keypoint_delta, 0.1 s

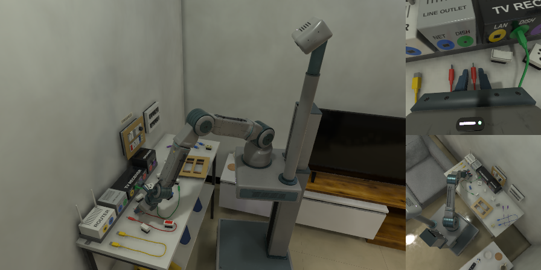R -310 941 875, -62 75 23, 36 1 93, 23. Camera 961, 1 51 86, 100 -1 0

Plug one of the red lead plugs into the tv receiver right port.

R502504500499498500498498500
